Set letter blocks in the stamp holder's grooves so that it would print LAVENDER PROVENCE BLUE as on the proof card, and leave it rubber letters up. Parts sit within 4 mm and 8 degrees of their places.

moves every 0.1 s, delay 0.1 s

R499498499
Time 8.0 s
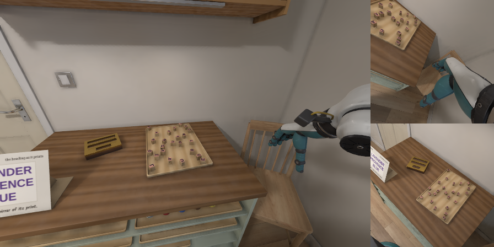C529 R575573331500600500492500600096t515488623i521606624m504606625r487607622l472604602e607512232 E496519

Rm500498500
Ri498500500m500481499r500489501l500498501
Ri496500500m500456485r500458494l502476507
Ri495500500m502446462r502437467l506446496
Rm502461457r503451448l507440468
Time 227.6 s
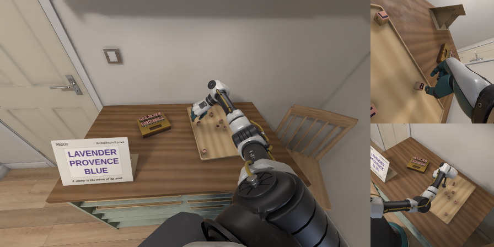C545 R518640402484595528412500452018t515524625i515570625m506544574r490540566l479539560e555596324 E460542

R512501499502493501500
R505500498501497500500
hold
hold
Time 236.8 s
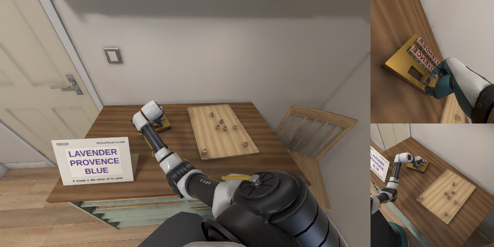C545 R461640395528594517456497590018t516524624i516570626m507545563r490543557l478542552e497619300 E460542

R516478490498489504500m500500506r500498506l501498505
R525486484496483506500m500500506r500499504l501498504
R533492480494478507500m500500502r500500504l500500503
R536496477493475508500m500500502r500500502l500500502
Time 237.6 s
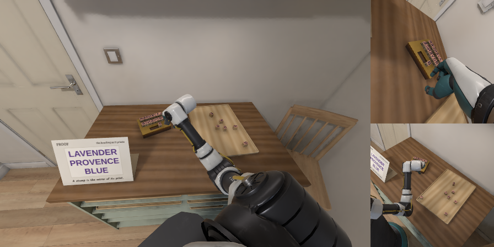C545 R481633382506599513418498557018t516524624i516570626m507544573r490541565l478539559e534623305 E460542

R536501476488473505500
R538502476487473504500
R539504476486472503500
R539505475486471502500
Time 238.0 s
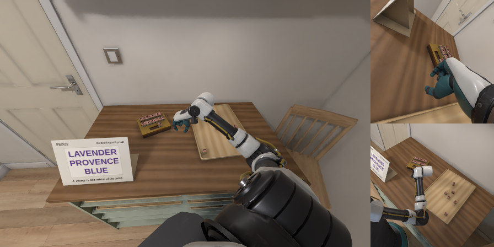C545 R496635371499600496402500521018t516524624i516570626m507544574r490540566l479539559e572600311 E460542

R540506475486470501500
R539507476486471500500
R539508476486471499500
R535508477488473498500
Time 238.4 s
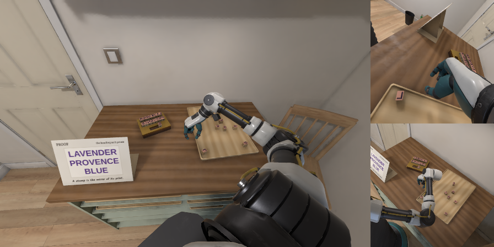C545 R509638363503598481401500487018t516524624i516570626m507544574r490540566l479539559e578591313 E460542

R531507479489475497500
R524506483492481496500
R517504488494487497500
R510502493497492498500
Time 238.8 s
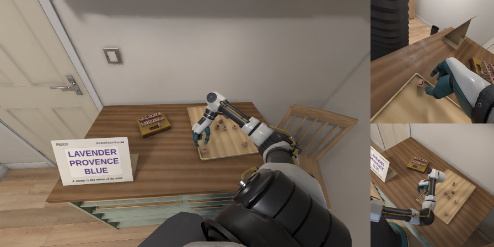C545 R521641355513595472409500458018t516524624i516570626m507544574r490540566l479539559e575593314 E460542

R504500496498496499500
hold
R500498499
hold
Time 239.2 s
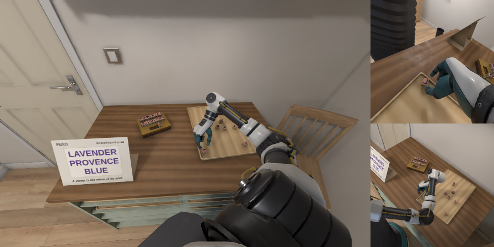C545 R523641354516594470412500453018t516524624i516570626m507544574r490540566l479539559e574595314 E460542

R500499499
R499503497
R498507495
R499510494
R500511494
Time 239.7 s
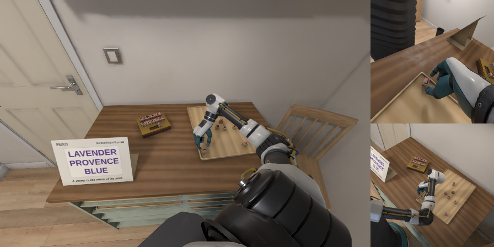C545 R522643353516594470412500453018t516524624i516570626m507544574r490540566l479539559e574596313 E460542

R501511494
R501510495t499504500i499493499
R501507496
R501504498t500504500i500494500
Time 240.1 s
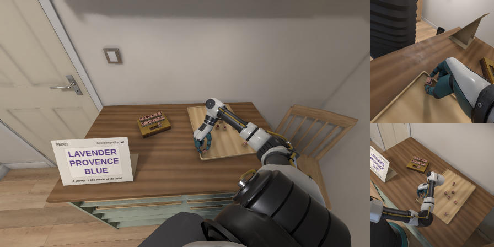C545 R523648351516594470412500453014t515526624i515566625m507544574r490540566l479539559e574597312 E460542

Rt500504500i500496500
Rt500502499
Rt501508498i502491497m500500498r500500498l500500498
Rt501515496i502485495m500500497r500500497
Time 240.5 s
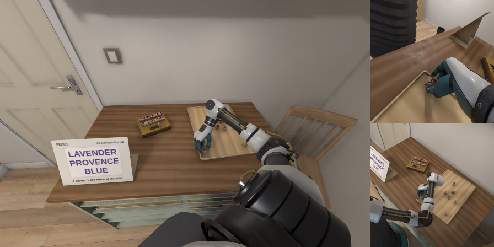C545 R523649351516594470411500453011t515527624i515563626m507544574r490540566l479539559e574598311 E460542

Rt501516495i502485494m500500497r500500497l501500497
Rt502518495i503484495m500500497r500500497
Rm500500497r500500497l501501498
R499494498m500500497r500500497l500500498
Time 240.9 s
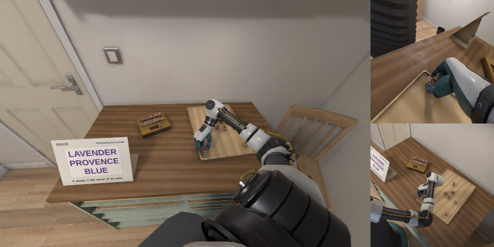C545 R523649351516594470411500453009t515529624i516562625m507544570r490540562l479540556e574598311 E460542

R499486498m500500497r500500497l500500498
R499475500
R497467501500502500500i502483494m500500497r500501497l500501498
R492466505500506500500
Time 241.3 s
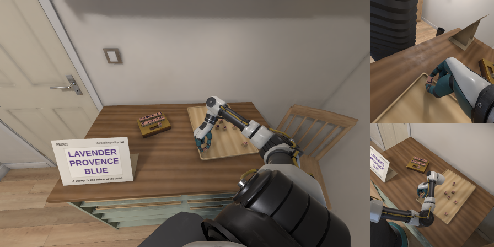C545 R523643351516594470411500453009t515529624i516562626m507544567r490540559l479540554e576595312 E460542

R484471509499512501500m500500497l500501498
R474479516499518502500
R465486521499524503500m500501498r500501499l500501499
R459492525499528503500
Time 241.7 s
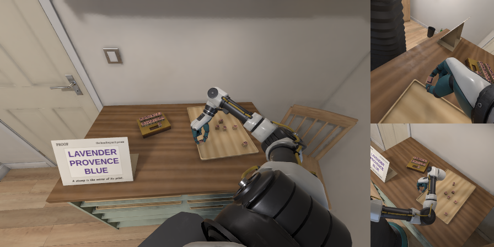C545 R516633356509594467405498469009t515529624i516562626m507544563r490541557l478541551e577590315 E460542

R456494527499531504500
R455495528500532504500r499502499
R454496528500532504500
R454497527501532504500
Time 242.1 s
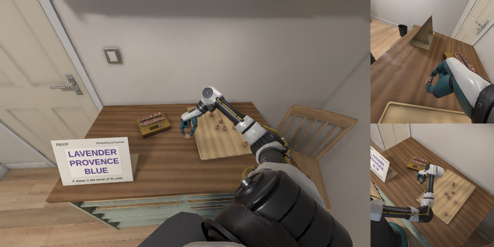C545 R499631366491593466401494509010t515529624i516562626m507545562r490543556l478542551e570596316 E460542

R453499527502533504500
R453500527502533504500
R452501527502533504500
R453502526503533503500
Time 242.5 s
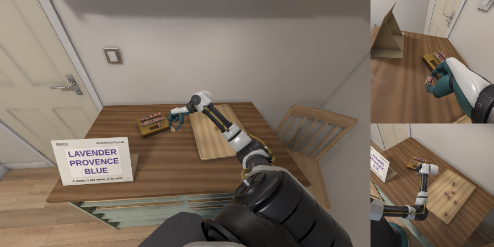C545 R481631377473593474414489549010t515529624i516562626m507545562r490543556l478542551e560606315 E460542

R454503525503532503500
R457504522503530502500
R462504519503526502500
R471503515503520501500
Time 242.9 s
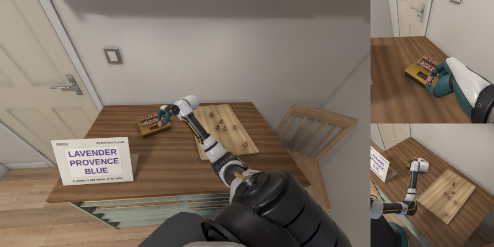C545 R464633388462592489440485579010t515529624i516562626m507545562r490543556l478542551e538618310 E460542

R480502510503514500500
R489501505502509500500
R495500501
Rt503516496
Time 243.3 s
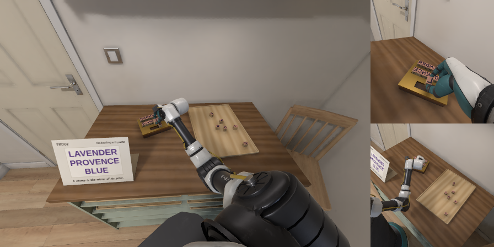C545 R457634392460592498455482588010t515529624i516562626m507545562r490543556l478542551e524622306 E460542

R500499499
hold
R500500499501500499500
R501506499502501498500
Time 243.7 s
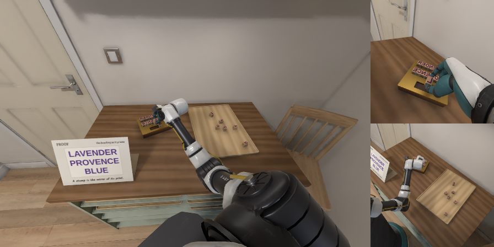C545 R456634392460592498455482588010t516529624i516562626m507545562r490543556l478542551e523622306 E460542

R503514499503502497500
R503517499503502497500
R502515500
R501510499
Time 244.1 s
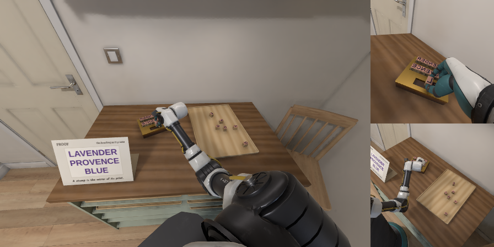C545 R457639393463593502457481588010t516529624i516562626m507545562r490543556l478542551e523624303 E460542

R500506498500500500500
R500502497499500500500
R501501497498500499500
R501501499494500497500
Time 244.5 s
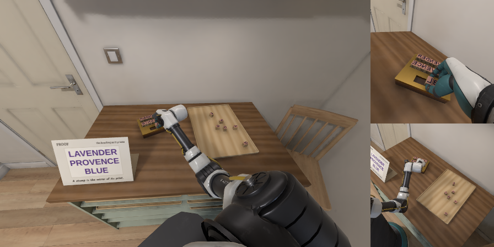C545 R458642392463593502457481588010t516529624i516562626m507545562r490543556l478542551e523624302 E460542

R500502502490500495500
R499503504488500494500
R499503504489500494500
hold
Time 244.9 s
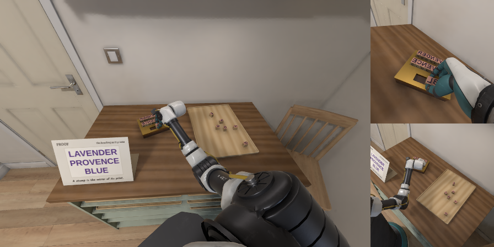C545 R458644393469595490456495590010t517529624i516562626m507545562r490543556l478542551e520621306 E460542

R500499500498500498500
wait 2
R500499499500500500500t500512497i501487496
Rt500504499i500496499
Rt500499500i500501500
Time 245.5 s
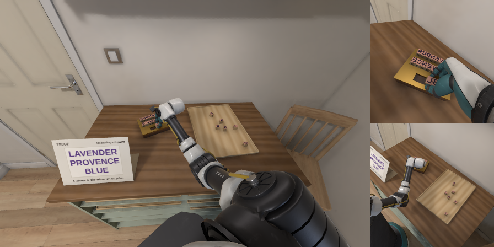C545 R458644394472595486456500590010t517528624i516562625m507545562r490543556l478542551e517619309 E460542

Rt500497500i500503500
Rt500496500i500505500
hold
Rt500497500
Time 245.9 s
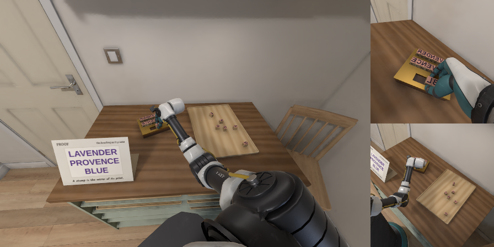C545 R458644394472595486456500590015t517526624i516565625m507545562r490543556l478542551e517619309 E460542

Rt500497500i500503500
R499498499i500503500
R499492499
R500485499t499498500i500504501
R502477499500499500500t500501500
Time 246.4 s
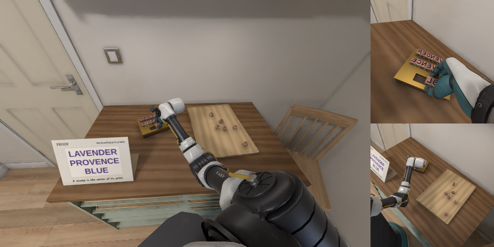C545 R458643394472595486456500590019t517523624i516568625m507545562r490543556l478542551e517619309 E460542

R506473499500498499500t499502500m500499505r500498504l501498503
R517475500501494499500i499500499m500498507l500499503
R528480500501490498500t498501500m499499508r500498507l501498505
R543489501502486497500t499501500m499500506r500500504l500499503
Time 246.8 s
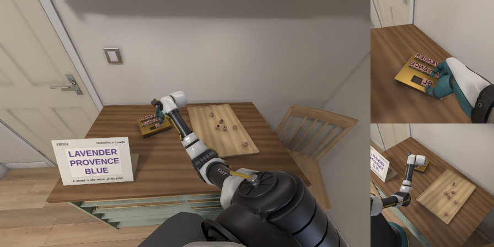C545 R462635394473595486451500587017t516524624i516569625m507543568r490541559l478541554e519617312 E460542

R552494501502482497500m500500504r500500502
R560498502502480497500m500500502r500500502l500500502
R562498502503479497500m500500502
R564499501503478497500r500500502
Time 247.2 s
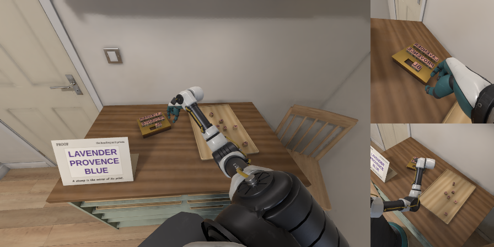C545 R482633395481597483432500574017t515525624i515570625m506543573r490541563l478539557e538612317 E460542

R564501500504478497500r500500502l501500501
R564502501504478497500l501500501
R564504501504478497500
R564505501504478498500l500500501
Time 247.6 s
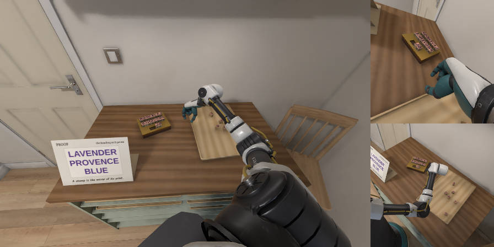C545 R509635396491598484412500548017t515525624i515570625m506543574r490541566l479539559e563598319 E460542

R564507501504478498500
R562507501504479498500
R559508501504480498500
R553507500504482499500
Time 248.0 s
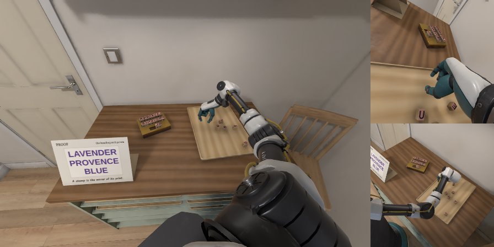C545 R531638397497599487403500525017t515525624i515570625m506543574r490541566l478539560e568591320 E460542

R544506499503484499500
R532504499502488499500
R521502498501492499500
R509500497501496499500
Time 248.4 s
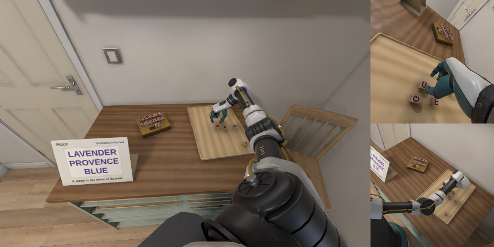C545 R547641398499600491400500507017t515525624i515570625m506543574r490541566l478539560e565587324 E460542

R503499497
hold
hold
hold
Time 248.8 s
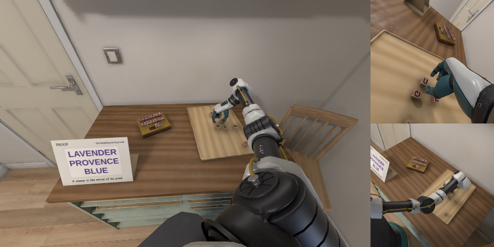C545 R549641398500600491400500504017t515525624i515570625m506543574r490541566l478539560e563586325 E460542

hold
R499497497
R498497496
hold
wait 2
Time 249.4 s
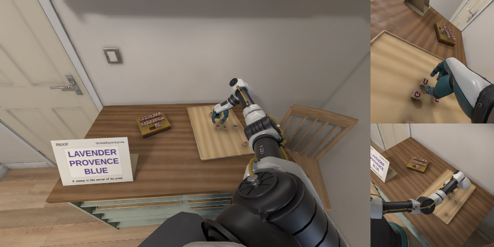C545 R549641397500600491400500504017t515525624i515570625m506543574r490541566l478539560e564587325 E460542

R498502496
R498507495
R498510494
R499511495
R499510496
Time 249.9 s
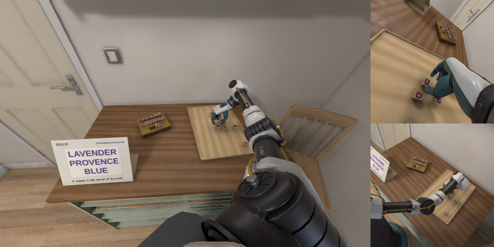C545 R548644397500600491400500504017t515525624i515570625m506543574r490541566l478539560e564588324 E460542

R499509497500499500500t500505500i500496500
R499506497i500491500
Ri500497500
R500500497i500499500
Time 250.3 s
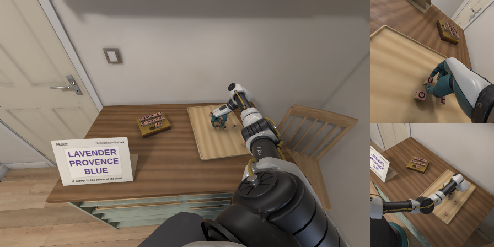C545 R548648396500600491400500503011t516528624i515565625m506543574r490541566l478539560e562589325 E460542

Rt500506499i501496499m500500499l501500499
Rt501512497i502489497m500500497r500500497l501500497
Rt501516495i502484495
Rm500500497r500500497l501500497
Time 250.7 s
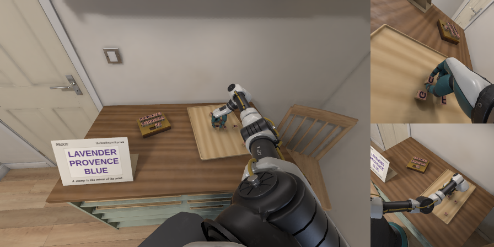C545 R548649396500600491400500503009t515530624i516565625m506543573r490541565l479539558e561589325 E460542

Rt501516495i502484495m500500497r500500497l501500498
Rm500500497l500500498
R499493497m500500497r500500497l500500498
R499485497m500500497l500500498
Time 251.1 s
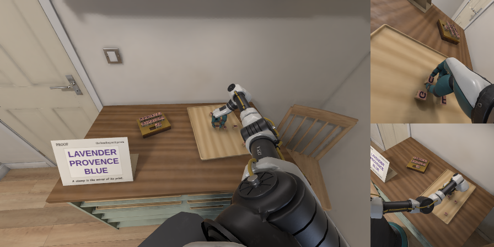C545 R548649396500600491400500503008t515531624i515564625m506543569r490540561l479539555e561589325 E460542

R498474497m500500497r500501497l500501498
R496467497500501501500
R490466498500503501500m500500497r500501498l500501498
R479472498500506502500
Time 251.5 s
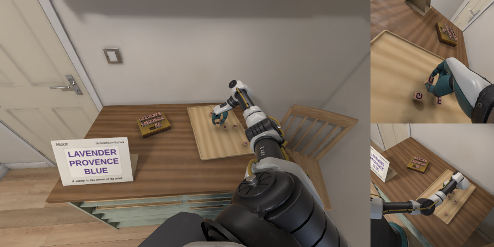C545 R548641396500600491400500504008t515531624i515564625m507543565r490541558l478540553e566587324 E460542

R466480499500509503500
R455489499500512504500m500502499r500501499l500501499
R447495498500514505500
R443497496500515505500
